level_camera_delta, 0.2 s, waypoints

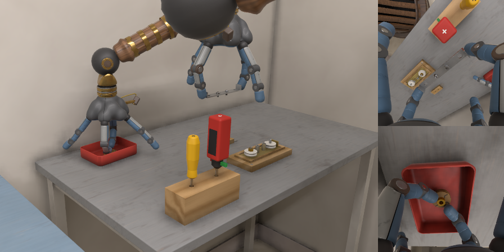R -243 499 1206, 0 100 0, -2 0 -100, 23, tips 0 -21 163, 146 0 157, 0 21 163, -139 0 164. L 89 240 1005, 0 100 0, -73 0 -69, 122, tips 0 71 179, 116 0 177, 0 -71 179, -116 0 177. Base. Camera 519, 1 32 95, 100 -2 0

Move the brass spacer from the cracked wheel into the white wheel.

R500502500500500500501t500500500i500500500m500500500r497500497 L500500500500500500485t500486498i500500500m500521497r500500500 B500500500
